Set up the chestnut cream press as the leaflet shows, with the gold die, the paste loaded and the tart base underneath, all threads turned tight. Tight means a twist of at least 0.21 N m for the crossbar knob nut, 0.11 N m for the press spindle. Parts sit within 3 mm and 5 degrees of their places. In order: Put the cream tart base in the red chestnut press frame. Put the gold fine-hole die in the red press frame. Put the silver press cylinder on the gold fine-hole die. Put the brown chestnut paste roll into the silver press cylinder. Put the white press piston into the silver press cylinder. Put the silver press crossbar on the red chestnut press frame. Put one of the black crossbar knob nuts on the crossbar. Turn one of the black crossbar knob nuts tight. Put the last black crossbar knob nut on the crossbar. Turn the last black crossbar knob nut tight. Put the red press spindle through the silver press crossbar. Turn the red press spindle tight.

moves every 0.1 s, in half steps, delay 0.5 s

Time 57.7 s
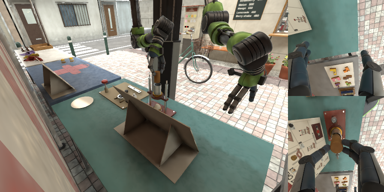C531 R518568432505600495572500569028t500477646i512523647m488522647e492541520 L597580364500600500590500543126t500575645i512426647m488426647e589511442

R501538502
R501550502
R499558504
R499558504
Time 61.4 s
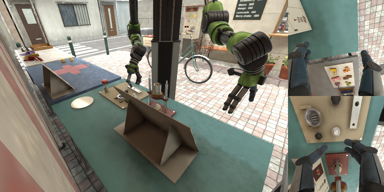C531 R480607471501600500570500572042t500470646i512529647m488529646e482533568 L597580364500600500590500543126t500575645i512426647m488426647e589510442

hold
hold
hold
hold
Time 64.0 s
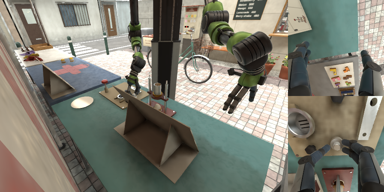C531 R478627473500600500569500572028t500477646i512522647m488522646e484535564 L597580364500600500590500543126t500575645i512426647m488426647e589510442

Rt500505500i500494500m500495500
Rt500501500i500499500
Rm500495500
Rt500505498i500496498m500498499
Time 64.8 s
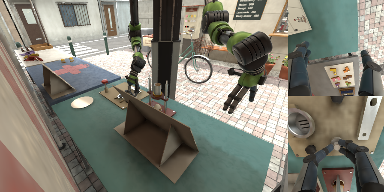C531 R478627473500600500569500572010t500486646i512514648m488513647e484535564 L597580364500600500590500543126t500575645i512426647m488426647e589510442

R503466501
R513440500
R527416498500502500500
R547396495
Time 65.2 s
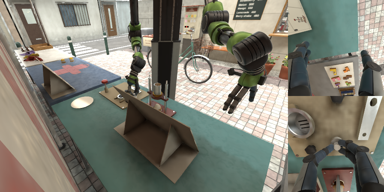C531 R478627473500600500569500572008t500487645i512513647m488513646e484535564 L597580364500600500590500543126t500575645i512426647m488426647e589510442

R565384492i500493498
R580382487500502500500t500507498i500492498m500495498
R589382482t500508497i500492497m500494497
R593386474500504500500i500491497
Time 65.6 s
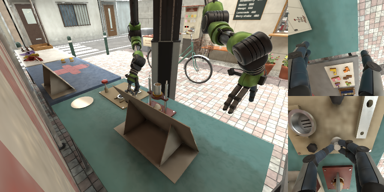C531 R479623473500600500569500572008t500487645i512513647m488513646e483534565 L597580364500600500590500543126t500575645i512426647m488426647e589510442

R594388467
R595392456m500495498
R594396446502502499500
R588404429
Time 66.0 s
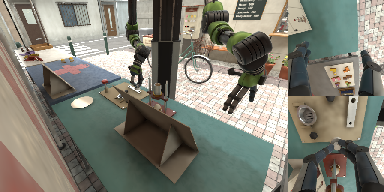C531 R487606471499600500570501571008t500487645i512513647m488512646e476534565 L597580364500600500590500543126t500575645i512426647m488426647e589510442

R581412414501502497500
R569428395501502497500t500506498i500494497m500497499
R554444381501502497500
R534470378503502497500
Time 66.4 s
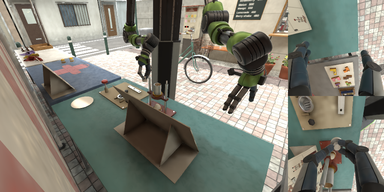C531 R502588466499600499571501570008t500487645i512513647m488512646e473537555 L597580364500600500590500543126t500575645i512426647m488426647e589510442

R517496385i500493498
R504518410503500497500
R498532437t500507498i500492498m500496499
R497534465t500508497i500491497m500495498
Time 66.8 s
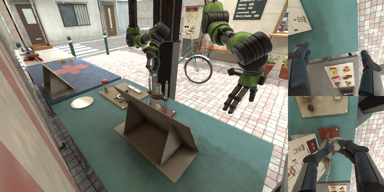C531 R513576455499600500572501570008t500487645i512513647m488512646e483541536 L597580364500600500590500543126t500575645i512426647m488426647e589510442

R498530486499500498500
Rm500494498
R498510501
hold
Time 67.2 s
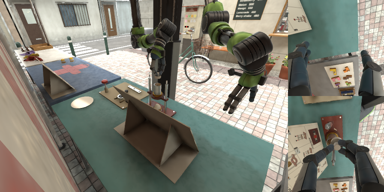C531 R519572435501600502572498569008t500487645i512513647m488512646e492541520 L597580364500600500590500543126t500575645i512426647m488426647e589510442

Rt500507498i500492497m500496499
Rt500505498i500493497m500497499
hold
hold
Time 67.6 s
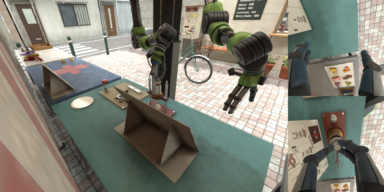C531 R519577430502600503572497569008t500488645i512513647m488512646e493540517 L597580364500600500590500543126t500575645i512426647m488426647e589511442

Rt500506498
R499498504
hold
hold
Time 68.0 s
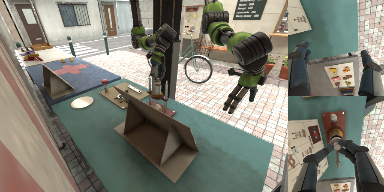C531 R519578430502600503572497569008t500487645i512513647m488512646e493540517 L597580364500600500590500543126t500575645i512426647m488426647e589511442

R497500503m500496498
R497502503t500507497
R496506501i500492497
R497510503
R499516503
R499520503
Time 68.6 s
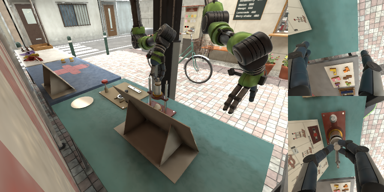C531 R519578430502600502572497569008t500487645i512513647m488512646e493540517 L597580364500600500590500543126t500575645i512426647m488426647e589511442

R499524503
R499524503
hold
hold
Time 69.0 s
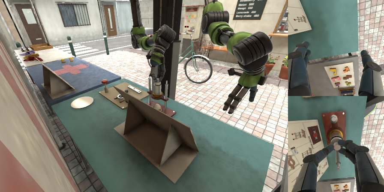C531 R518579430502600502572497569008t500487645i512513647m488512646e493540517 L597580364500600500590500543126t500575645i512426647m488426647e589511442

hold
hold
hold
R499500503501502502500t500503499i500496499m500498500 L501498502
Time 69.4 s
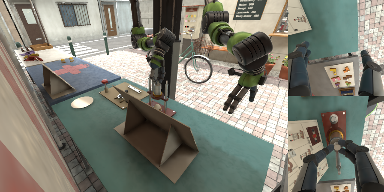C531 R518583430502600503572497569008t500487645i512513647m488512646e493540518 L597580364500600500590500543126t500575645i512426647m488426647e589511442

Rt500501500i500499500m500500501 L501500502
Rt500499500i500502500m500502500
Rt500497500i500503500m500503500
Rt500496499i500504499m500504499 L499498503
R499496503t500491500i500508500m500509500
R499482503t500485500i500514500m500515500
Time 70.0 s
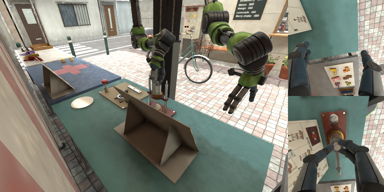C531 R518583430502600503572497569008t500487645i512513647m488512646e492541518 L597580364500600500590500543126t500575645i512426647m488426647e589510442

R496466501499502498500i500512500m500512501
R483454493501504497500m500508500
R462452485505506496500
R427464477505508496500
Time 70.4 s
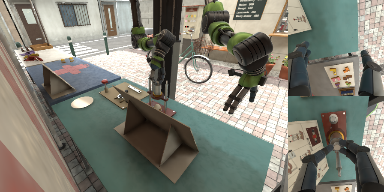C531 R518583430501600503573497568014t500484645i512516647m488515646e493540518 L597580364500600500590500543126t500575645i512426647m488426647e589510442

R396482477505508496500m500501500
R372506489502506499500
R363526507
R366544527497502503500
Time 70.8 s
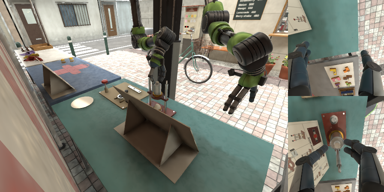C531 R518580430502600503573497568040t500470645i512528647m488528647e493540517 L597580364500600500590500543126t500575645i512426647m488426647e589510442

R371554544
R381562560495502504500
R388566570495500504500
R395568578496500506500
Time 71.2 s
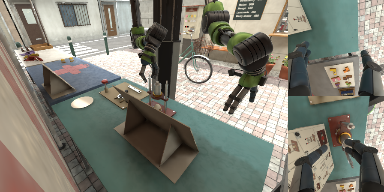C531 R504576427504600505576493565043t500469645i512530647m488529646e491540516 L597580364500600500590500543126t500575645i512426647m488426647e589510442

R399570583496498506500
R403570589495498504500
R408568587495498504500
R417560580
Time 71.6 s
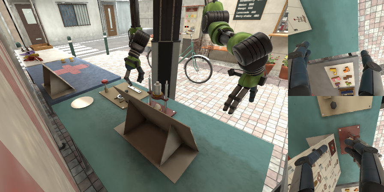C531 R486582430503600505576494564043t500469645i512530647m488529646e487541526 L597580364500600500590500543126t500575645i512426647m488426647e589510442

R427550568497498503500
R443538550
R459528535
R476516523499500503500
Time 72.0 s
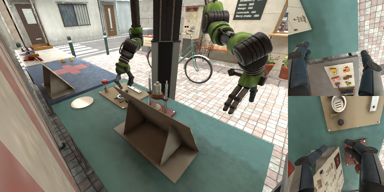C531 R467595444501600502576497565043t500469645i512530647m488529646e488541540 L597580364500600500590500543126t500575645i512426647m488426647e589510442

R487508513
hold
hold
hold
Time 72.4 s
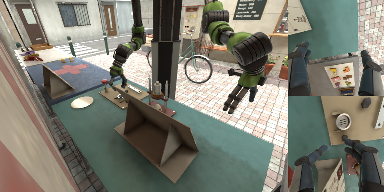C531 R455603455501600500576499566043t500469645i512530647m488529646e492539549 L597580364500600500590500543126t500575645i512426647m488426647e589510442

hold
hold
hold
hold
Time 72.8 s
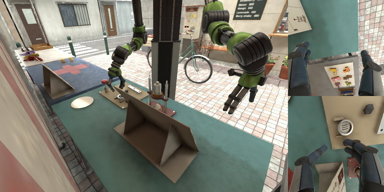C531 R452606457500600500575500566043t500469645i512530647m488529646e494539550 L597580364500600500590500543126t500575645i512426647m488426647e589510441

R500498500
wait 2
B497501500
R501500502 B488505500
B474510499
B461514498
B452518498
B445520498
B442521498
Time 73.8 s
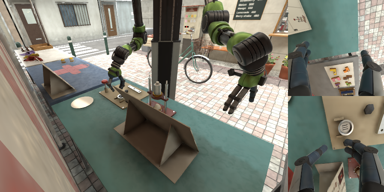C531 R452606457500600500576500566043t500469645i512530647m488529646e494539550 L597580364500600500590500543126t500575645i512426647m488426647e589510442

B444521498
B449519498
B457516498
B468512498
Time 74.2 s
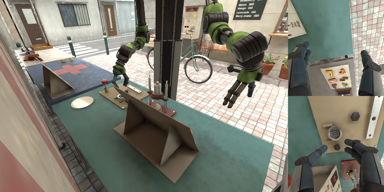C531 R459606471500600500576500565043t500469645i512530647m488529646e502539565 L604580377500600501590500543126t500575645i512426647m488426647e597511456

B482507499
hold
hold
hold
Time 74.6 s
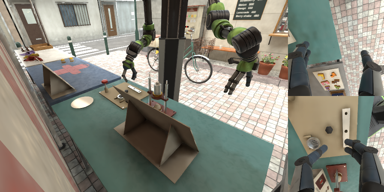C531 R472605495499600500576501565043t500469645i512530647m488529646e515539586 L617580400499600500591500543126t500575645i512426647m488426647e609510477

hold
hold
hold
hold
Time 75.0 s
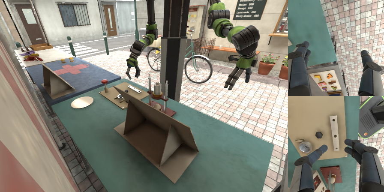C531 R477605504499600500576501565043t500469645i512530647m488529646e520539595 L621579409499600500591501542126t500575645i512426647m488426647e614510485

hold
hold
hold
hold
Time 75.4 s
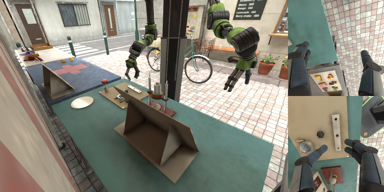C531 R476606502500600500576500565043t500469645i512530647m488529646e520539595 L620580407500600500591500542126t500575645i512426647m488426647e613510485

hold
hold
R501516504
R503538501
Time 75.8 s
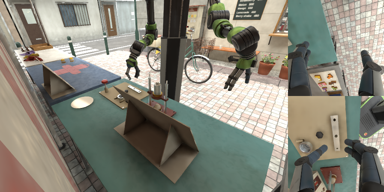C531 R477605503499600500576500565043t500469645i512530647m488529646e520539595 L621580408500600500591500542126t500575645i512426647m488426647e614510485

R504562501
R504574501
R505570503
R503556503
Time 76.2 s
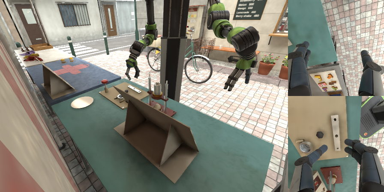C531 R477606503499600500576500565043t500469645i512530647m488529646e520539595 L620580407500600500591500542126t500575645i512426647m488426647e614510485

R501534504
R501516504
hold
hold
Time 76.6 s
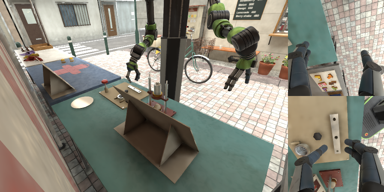C531 R477612502500600500576500564043t500469645i512530647m488529646e519539594 L620580408500600500591500542126t500575645i512426647m488426647e614510485

hold
R500514500499500498500
R498528501
R498542501
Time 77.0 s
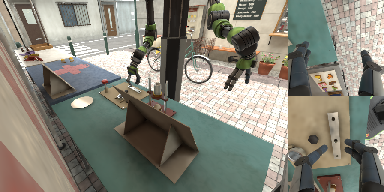C531 R477620503500600500576500564043t500469645i512530647m488529646e519539592 L620580408500600500591500542126t500575645i512426647m488426647e614510485

R498546501
R500544500
R501538502
R501526502
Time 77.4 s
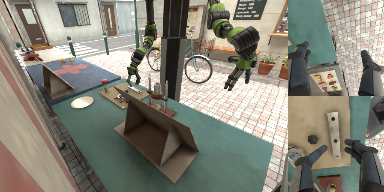C531 R477622503500600500576500565043t500469645i512530647m488529646e518539592 L620580407500600500591500542126t500575645i512426647m488426647e614510485

hold
hold
hold
hold
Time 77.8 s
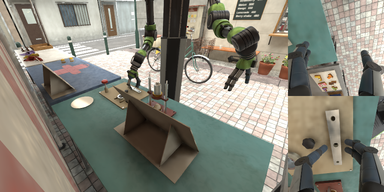C531 R477628502500600500576500564043t500469645i512530647m488529646e518540590 L620580407500600500591500542126t500575645i512426647m488426647e614510485

Rt500505500i500495500m500496500
hold
Ri500495500m500496500
Rt500505500i500495500m500496500
Rt500505500i500495500m500496500
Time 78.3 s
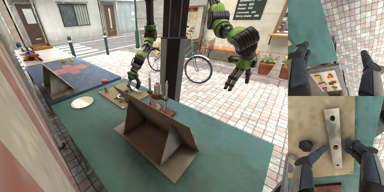C531 R477631502500600500576500564043t500469645i512530647m488529646e517540588 L620580408500600500591500542126t500575645i512426647m488426647e614510485

Ri500495500m500496500
Rt500505500i500495500m500496500
Rt500499500i500495500m500496500
Rt500499500i500499500m500496500
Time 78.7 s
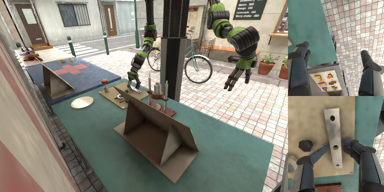C531 R477631502500600500576500564034t500474645i512525647m488526646e517540588 L620580408500600500591500542126t500575645i512426647m488426647e614510485

Rt500504499i500497499m500499500
Rt500511497i500494498m500496499
Rt500517494i500490496m500492497
R501492502t500516494i500489496m500490496
R501476502500498500500i500488496m500489496
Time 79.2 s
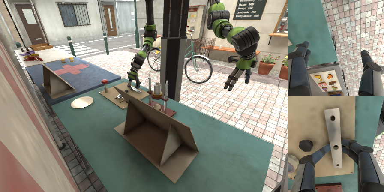C531 R477631502500600500576500564026t500477646i512520647m488521647e517540589 L620580407500600500591500542126t500575645i512426647m488426647e614510485

R504450494i500487496
R512420486
R525396469500498500500
R538380454
R548376440499498498500
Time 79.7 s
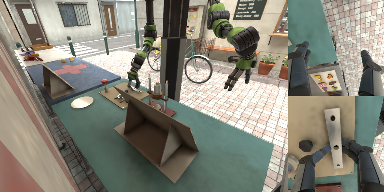C531 R477631502500600500576500564023t500480645i512520646m488520646e517540589 L620580407500600500591500542126t500575645i512426647m488426647e614510485

R555376430499498498500
R561380421
R563384414
R566388411502498499500
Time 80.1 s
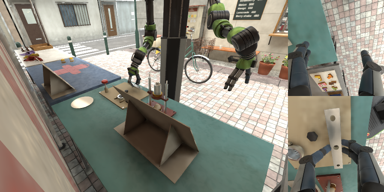C531 R479621500500600500576500565023t500480645i512520647m488520646e518540591 L620580408500600500591500542126t500575645i512426647m488426647e614510485

R566394407
R566398400499496498500
R567404396
R566410392
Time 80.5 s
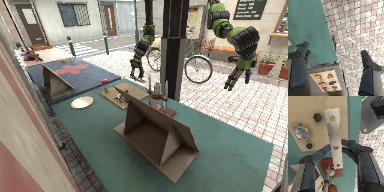C531 R488600488500600500575500566023t500480645i512520647m488520646e514541587 L620580407500600500591500542126t500575645i512426647m488426647e614510485

R566416388500498500500
R567424383500498500500
R567432377
R563446376499498498500
